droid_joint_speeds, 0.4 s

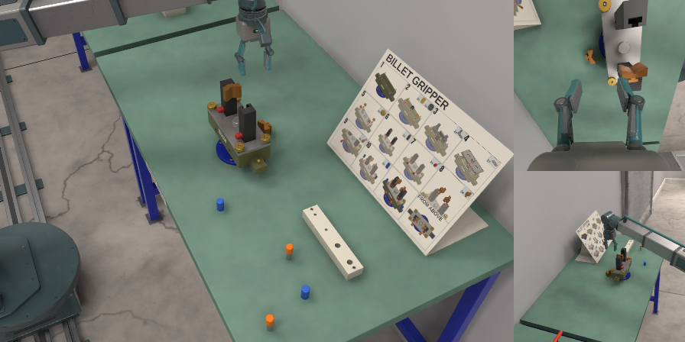R joints 24 100 174 174 -4 -98 73, 777 -340 236, -1 -8 -100, -99 12 0, 54. Torso joints 678. Base. Camera 273 -1321 1027, 32 61 -73, 89 -46 0

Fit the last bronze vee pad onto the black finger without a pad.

[0.02, 0.00, 0.020, 0.020, 0.10, -0.03, 1.81, 0.41, 0.000, 0.000, 0.000, 0.000]
